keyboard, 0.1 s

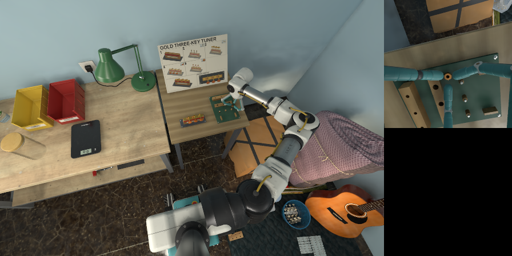R 257 1055 624, 0 100 -1, -49 -1 -87, 18, tips 0 -16 167, 14 8 167, -13 8 167. Base. Camera 1052, 0 91 41, 100 0 0

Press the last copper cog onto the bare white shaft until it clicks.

> f2
